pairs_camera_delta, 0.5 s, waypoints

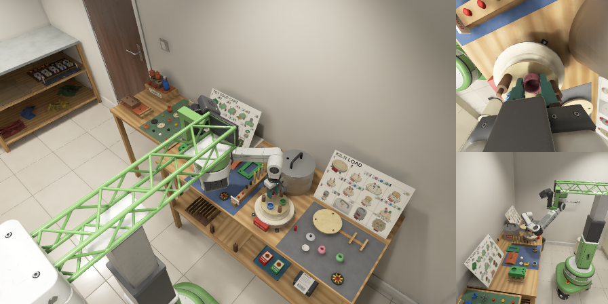R 237 221 1713, 4 71 71, 79 -46 41, 34. Base. Camera 2305, -4 -71 -71

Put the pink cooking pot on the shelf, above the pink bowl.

position x=-2 y=+6 z=+8 rotation rx=+0.0 ry=-0.2 rz=-0.2 grip=-5 | base forward=+0 left=+0 turn_left=+0.0
